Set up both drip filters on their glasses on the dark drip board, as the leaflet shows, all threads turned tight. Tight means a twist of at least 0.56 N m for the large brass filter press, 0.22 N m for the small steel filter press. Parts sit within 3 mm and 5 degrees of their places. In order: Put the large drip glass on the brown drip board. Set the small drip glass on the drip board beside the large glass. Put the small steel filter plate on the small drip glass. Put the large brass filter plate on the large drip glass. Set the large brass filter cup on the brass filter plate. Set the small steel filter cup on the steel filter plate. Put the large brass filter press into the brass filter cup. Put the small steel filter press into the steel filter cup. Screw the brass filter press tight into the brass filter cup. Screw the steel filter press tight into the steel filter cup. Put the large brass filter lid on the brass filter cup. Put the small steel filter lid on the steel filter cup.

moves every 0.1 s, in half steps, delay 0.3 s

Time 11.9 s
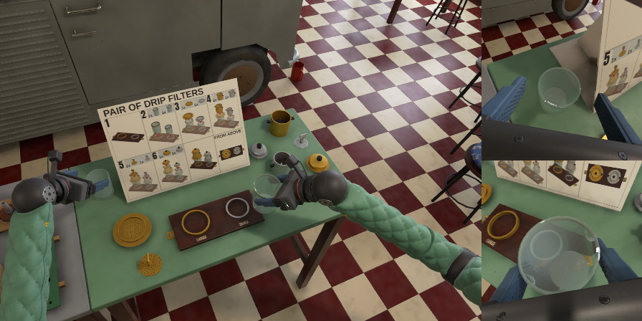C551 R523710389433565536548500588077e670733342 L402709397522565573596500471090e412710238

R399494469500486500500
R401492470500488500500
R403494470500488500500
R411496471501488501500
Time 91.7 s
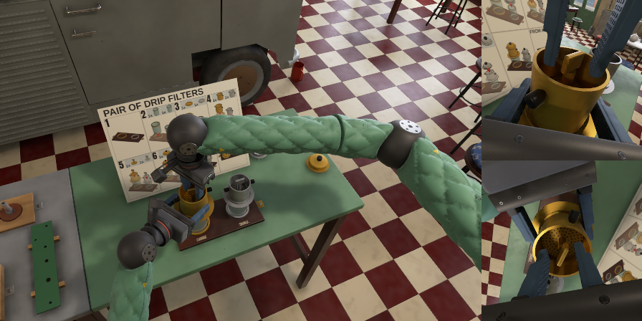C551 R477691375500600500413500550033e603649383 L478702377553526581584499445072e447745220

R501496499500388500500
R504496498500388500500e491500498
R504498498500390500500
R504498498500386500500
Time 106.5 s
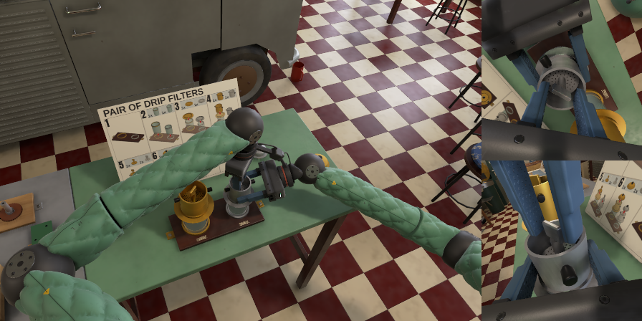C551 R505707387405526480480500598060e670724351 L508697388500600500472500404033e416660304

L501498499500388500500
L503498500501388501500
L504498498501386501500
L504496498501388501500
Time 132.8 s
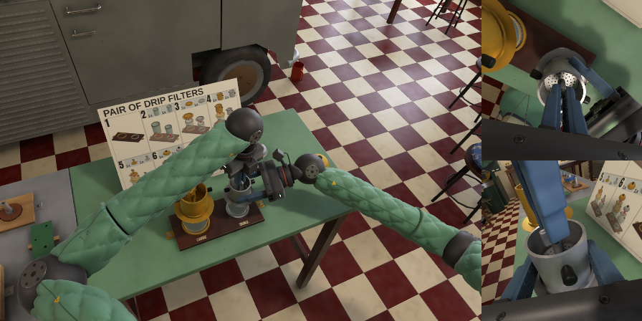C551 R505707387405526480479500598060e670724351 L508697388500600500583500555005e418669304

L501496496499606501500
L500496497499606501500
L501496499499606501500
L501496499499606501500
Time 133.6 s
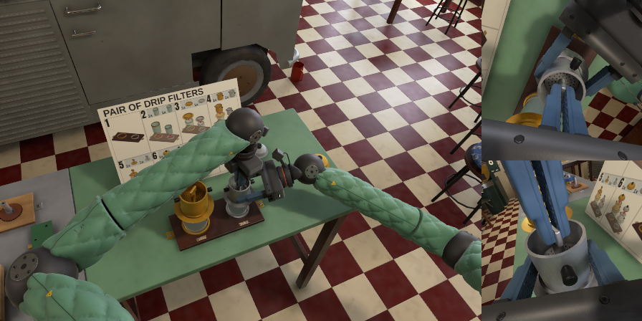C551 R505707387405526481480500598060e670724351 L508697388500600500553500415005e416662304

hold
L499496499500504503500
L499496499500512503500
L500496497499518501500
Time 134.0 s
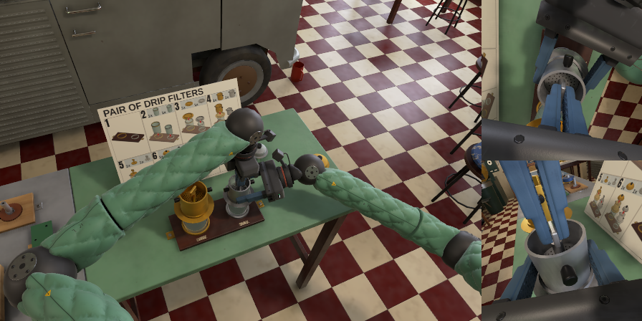C551 R505707387405526481481500598060e670724351 L508697388501600500537500407005e416661304

L500496497499516501500
hold
L501496499500504503500
hold
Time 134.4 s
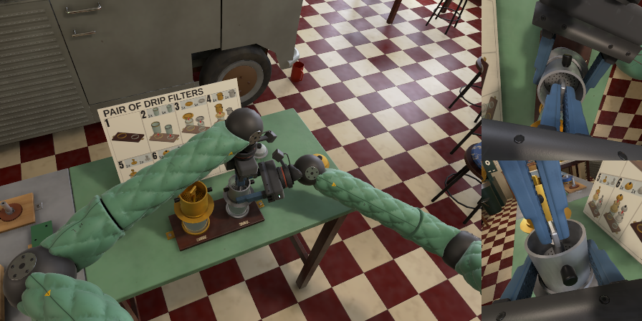C551 R505707387405526482482500598060e670724351 L508697388501600500530500405006e416661304

hold
L500496497499504501527
hold
hold
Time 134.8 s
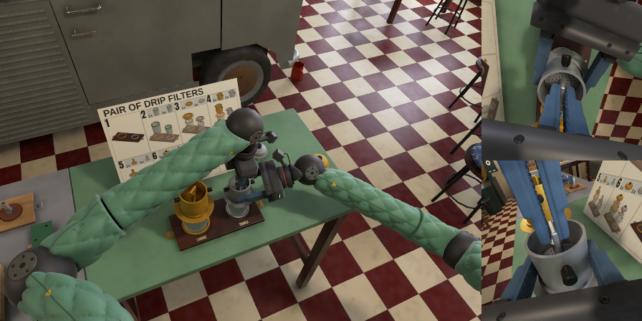C551 R505707387405526482482500598060e670724351 L508697388500600500529500404006e416661304

hold
hold
hold
R503496497500500500521
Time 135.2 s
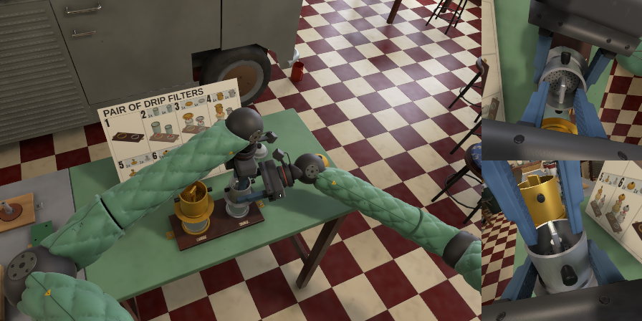C551 R505707387405526480480500598060e670724351 L508697388500600500528500404033e416661304

hold
hold
hold
hold
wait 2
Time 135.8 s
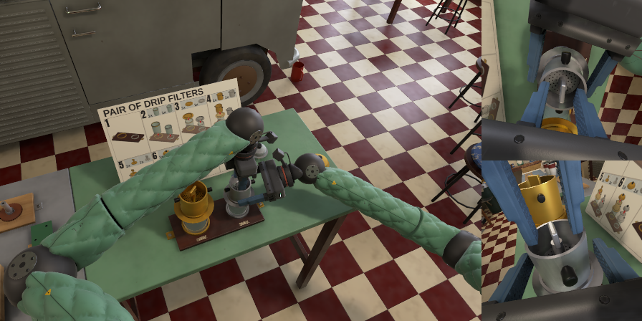C551 R505707387405526480480500598081e670724351 L508697388500600500528500404033e416661304

hold
R514492502 L501482499
R530486505 L500466497503500500500
R556476510 L489448485505494497500
R577470516500502500496 L477440469508488491500
R588478531500510494500 L461454454512484484500
R590494543498518490494 L449476443516480479500
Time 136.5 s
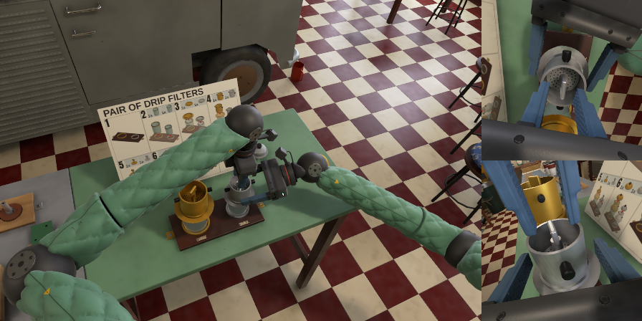C551 R508706388405526480480500598081e672723351 L508694388500600500528500404033e416659304

R584508554498526487500e566478489 L441488439517478478500
R578518559496530486494 L442488442519476479500
R578522559495532485500 L442488442519476479500e449488368
R577520558496532483495 L444486442517478478500
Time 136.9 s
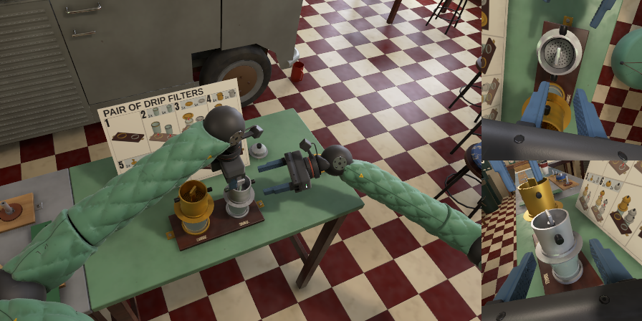C551 R526702395405529487487501599071e688718350 L500685379510599510539505408033e405657288

R580520558496532483500 L444486442517478478500
R578522557498532485494 L443486444517478478500
R581522559498532485500 L439486445519478476500
R578520557496532483494 L438486450520478478500
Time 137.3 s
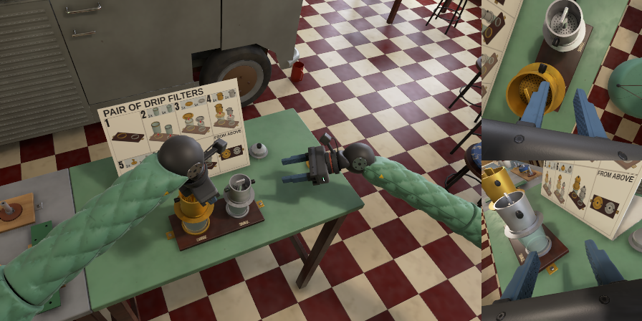C551 R542707408409540508511505599060e702712347 L486683367523594526556510417033e394654258

R581522559496534483500 L434484457519476479500
R582522558496532483495 L430484464517476478500
R578520554498530485500 L428484473517478478500
R571520550498528485500 L422484479519478479500
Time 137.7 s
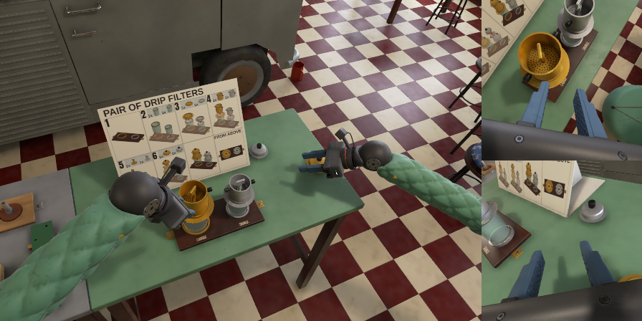C551 R559712420418551527534504594048e712708344 L473681355532584543570510429033e389645225

R554514535497522489500 L424484486519478479500
R537506525498514493500 L427484491517480481500
R518502510 L445488496513484485500
R506500503501502499497 L463492499508490491500
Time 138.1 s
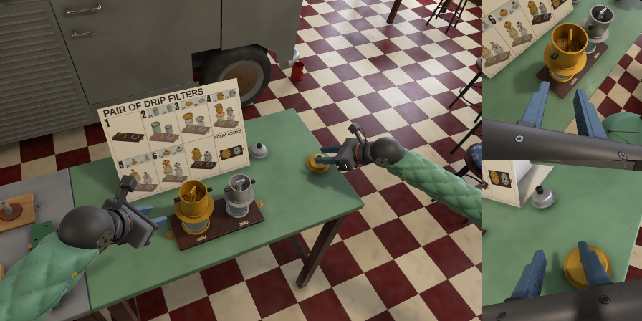C551 R576717432433561543554501584043e717705341 L457678349536572559583506444033e391630199

L484496499e499508499
Le496514504
hold
hold
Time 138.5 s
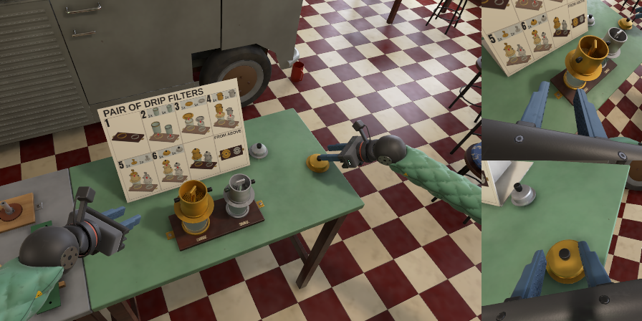C551 R580718435438563546560500580043e718705341 L444676348536562570589500454033e394622188

hold
hold
R499506501
R496516504
R491530508
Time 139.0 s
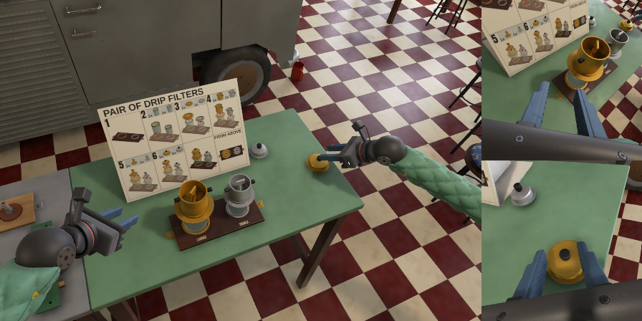C551 R580718435438563547560500580040e718705341 L444676348536562570589501455033e394623188

R486538509
R489534509497502500500
R493522505
R496510502500500500500
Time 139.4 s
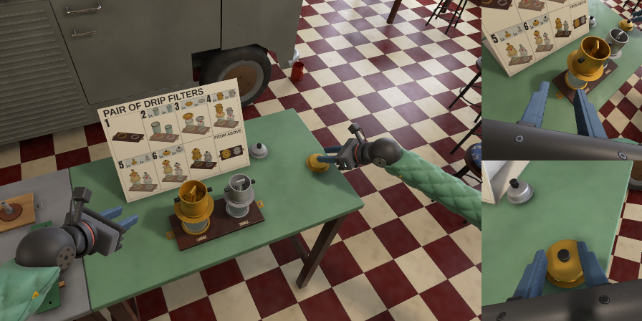C551 R578724437438563546560500580040e715708341 L444676348536562570589501454033e394623188

hold
hold
R504498498500500500469
hold
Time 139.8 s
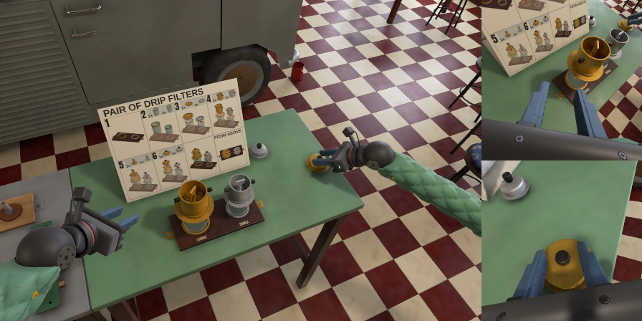C551 R576728438438563546560501580040e713710341 L444676348536562570589501454033e394623188

hold
hold
hold
R501498499
hold
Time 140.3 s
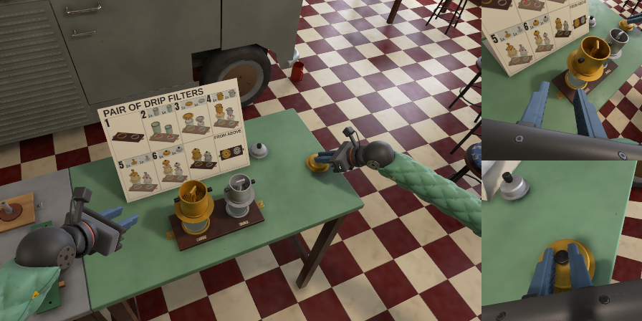C551 R577727438438563546560501580017e713710341 L444676348536562570589501454033e394623188

hold
R501484499
R500468497
R490442491e491480522
R475422483500498500500
R454420470501494499500
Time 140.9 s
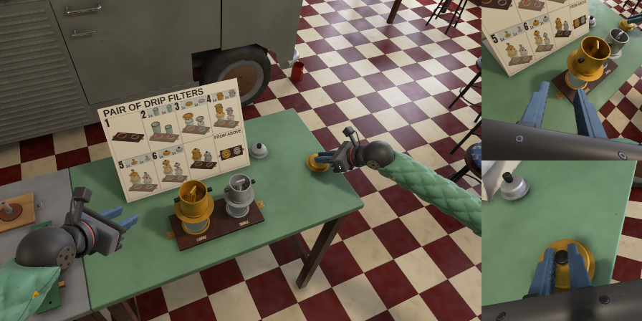C551 R576727438438564546560500580016e713709341 L444676349536562570589500454033e394623188

R437432460499492499500
R429436453499492499500
R427434453499492499500
R429434453499492499500
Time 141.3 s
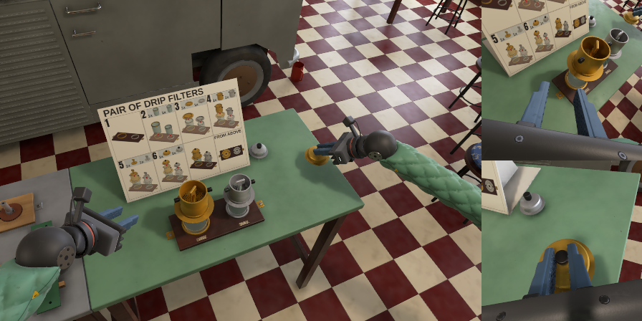C551 R571713435438564545559500581016e711705346 L444676348536562570589501454033e394623188

R429434453499492499500
R428434452500492500500
R429438453501492499500
R428442452500492497500
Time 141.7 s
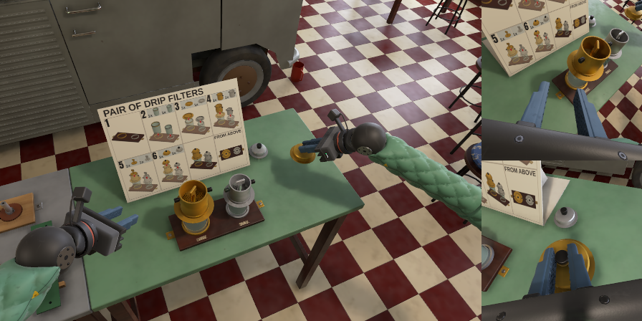C551 R555699425436565541554500584016e699704355 L444676349536562570589500454033e394623188

R422444449499490499500
R422452449499492499500
R421460448499492499500
R418466445500492500500
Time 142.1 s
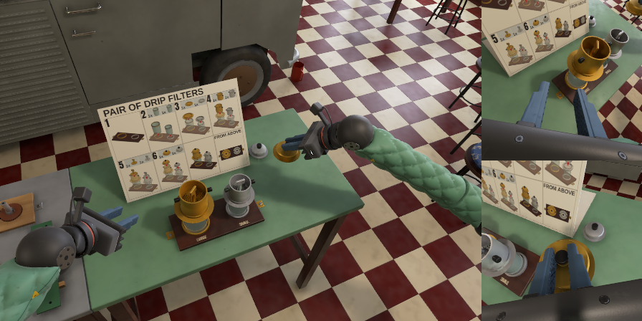C551 R538686415435566537549499587016e685702363 L444676348536562570589501454033e394623188

R418470445500492500500
R416478444499490499500
R412484443499490499500
R412488443499492499500
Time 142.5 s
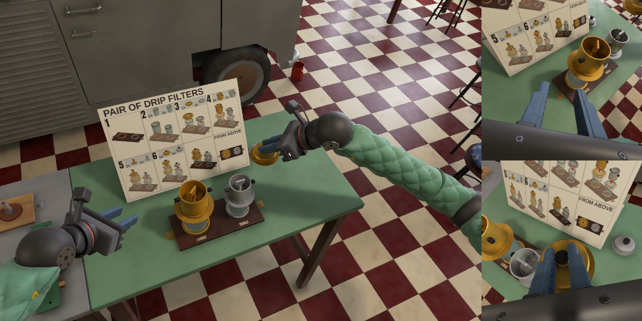C551 R520678404433567532543500590016e667699370 L444676348536562570589500454033e394623188

R415494442500492497500
R415496442501492499500
R413496444500492500500
R418500445499492499500
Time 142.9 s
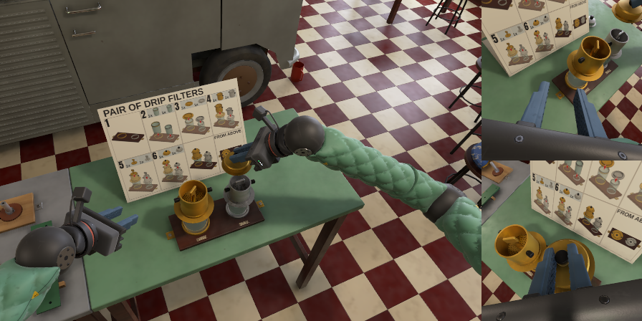C551 R498675390432569526536500593016e644697374 L443676348536562570589501454033e394623188

R428506452499492499500
R456516468
R484520485
R500512494
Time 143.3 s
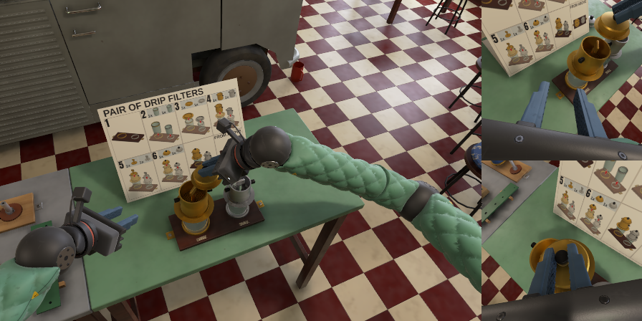C551 R481675380432570522531500595016e630696374 L444676348536562570589501454033e394623188

hold
hold
R501498499
hold
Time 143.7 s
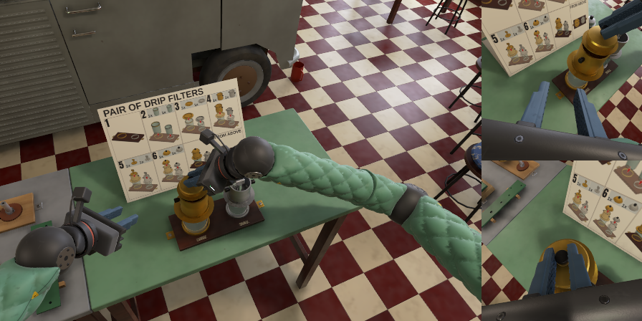C551 R475679376432570521529500596016e625698373 L444676348536562570589501454033e394623188

hold
R505502497
R505508497503500500500
R504508498
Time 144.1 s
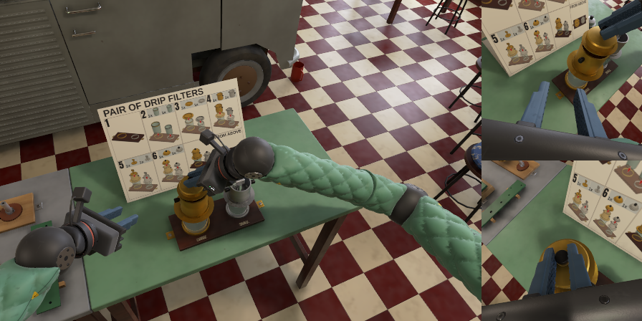C551 R475679376432570521529500596016e625698373 L443676348536562570589501454033e394623188

R501504499
R500502500
R497500500
R501500499500498506500
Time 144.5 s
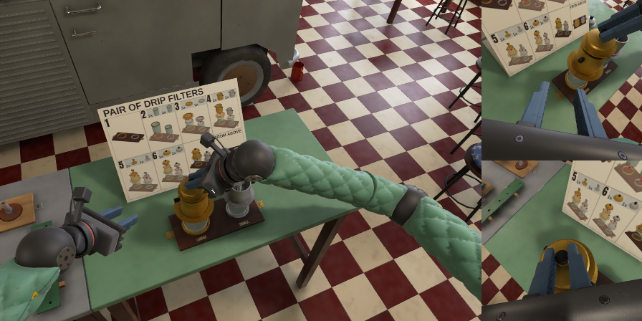C551 R475681376432570522529499596016e625698372 L444676348536562570589501454033e394623188

R505502497502498510500
R507504498503500511500
R505504497503502511524
R503502497502500507500
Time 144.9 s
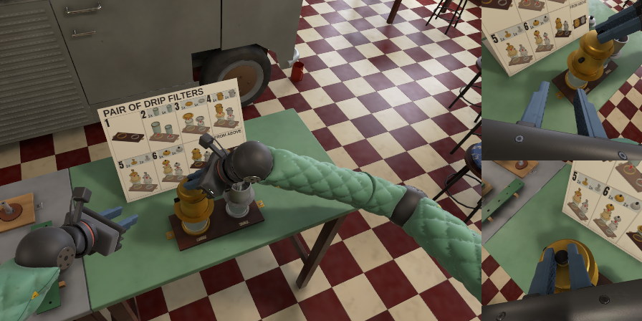C551 R474682376431569521529499596016e626699372 L443676348536562570589500454033e394623188

hold
R501498499
hold
hold
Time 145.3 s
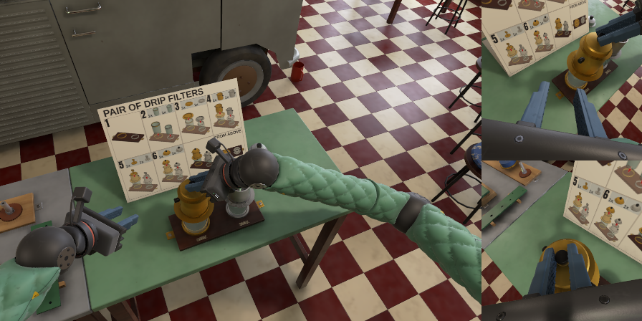C551 R475683376426563523529499596017e629704370 L444676348536562570589501454033e394623188

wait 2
R508484497
R517472496
R533458505501502501500
R548456519501504501500
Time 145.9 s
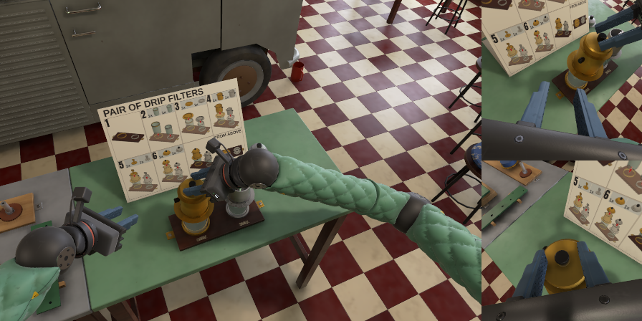C551 R475684376426563523529499596040e629704370 L444676348536562570589501454033e394623188

R556486542500508500500
R557524565500510500500
R555546579499510501500
R554546578499510501500
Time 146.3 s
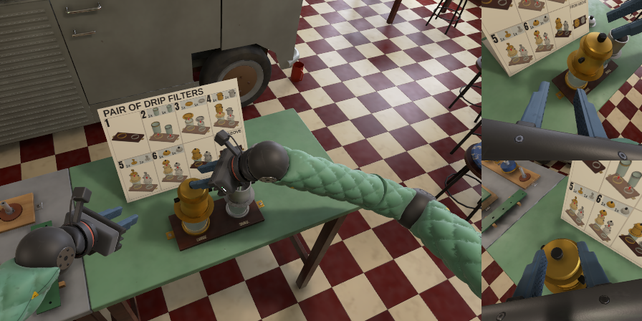C551 R481676377426563524530499595040e633701372 L444676348536562570589500454033e394623188

R552546576500512500500
R554546575501512501500
R555544576501512501500
R557546578501512501500
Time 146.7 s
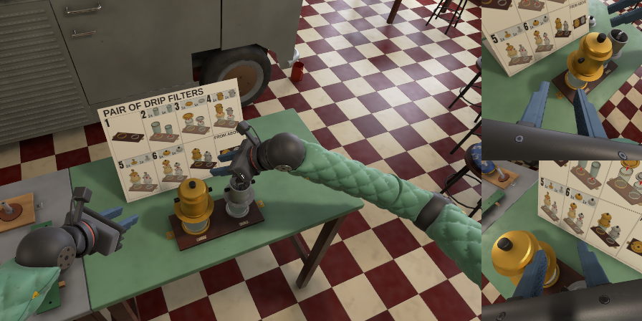C551 R493684393428563529537500593040e646704370 L444676349536562570589501454033e394623188

R552544576501510501500
R554544578500510500500
R554544575500512500500
R555546576501512501500
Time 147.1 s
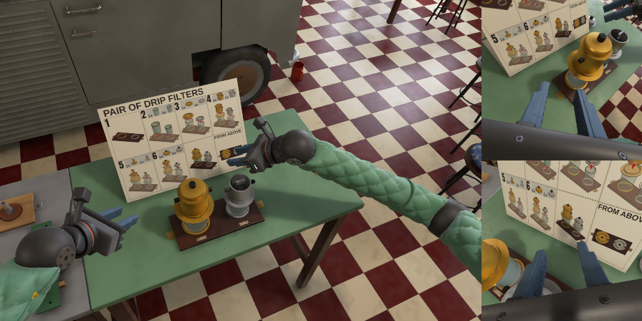C551 R504695410430562536545500589040e657707367 L444676348536562570589501454033e394623188

R555544576501510501500
R555544576500512500500
R552542574500512500500
R546538563501510501500
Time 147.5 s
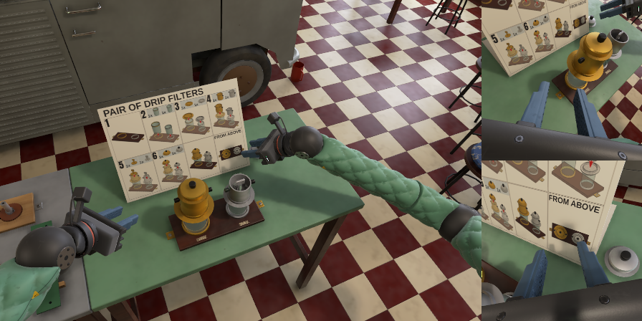C551 R515705427433562541552500585040e666709364 L444676348536562570589500454033e394623188

R537528549
R523514528500504500500e502496504
R512504514
hold
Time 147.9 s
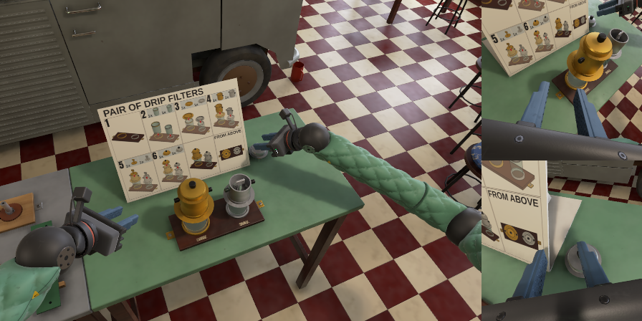C551 R526715443436562546559500581040e671711362 L444676348536562570589501454033e394623188

hold
hold
R497506500
R495516503
